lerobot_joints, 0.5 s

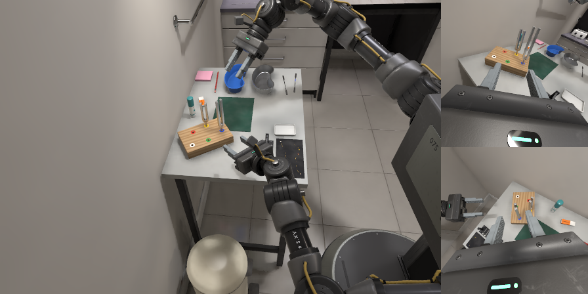R joints 116 61 -81 86 -75 19 -95, 614 -405 263, 57 45 -69, 64 -77 1, 46. L joints 75 4 -76 92 -20 -35 -98, 614 -204 125, 57 -78 -24, -81 -59 0, 55. Torso joints 500. Camera 579 449 804, 9 -68 -72, -100 -4 -8
{"right_j1.pos": 115.8, "right_j2.pos": 61.5, "right_j3.pos": -81.3, "right_j4.pos": 85.5, "right_j5.pos": -75.2, "right_j6.pos": 18.6, "right_j7.pos": -95.3, "right_grip.pos": 42, "left_j1.pos": 74.7, "left_j2.pos": 4.5, "left_j3.pos": -76.0, "left_j4.pos": 91.6, "left_j5.pos": -20.1, "left_j6.pos": -35.2, "left_j7.pos": -98.5, "left_grip.pos": 50, "t1.pos": 500.2}

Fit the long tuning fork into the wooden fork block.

{"done": true}
